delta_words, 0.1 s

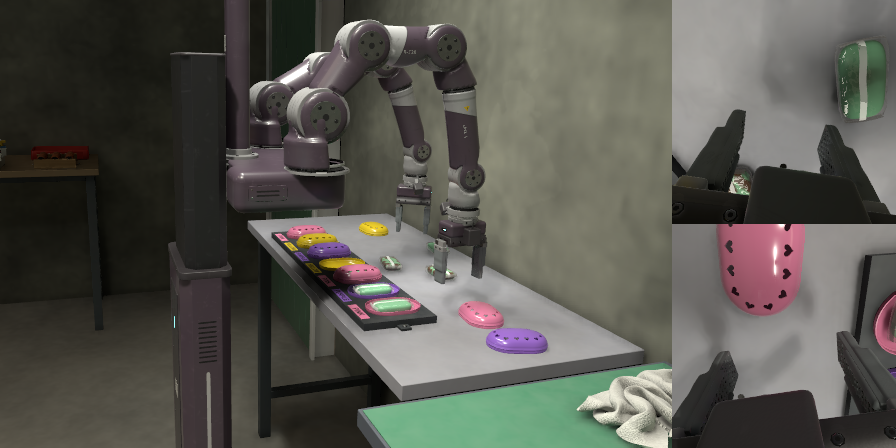R 284 442 1393, 0 100 1, -90 0 -44, 90. L 229 444 1825, -1 100 1, 98 1 -20, 66. Base. Camera 520, 1 23 97, 100 -3 0

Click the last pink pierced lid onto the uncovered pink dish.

R right 30 near 29 tipnear 1 cw 12 L right 55 near 3 ccw 12 B500500500
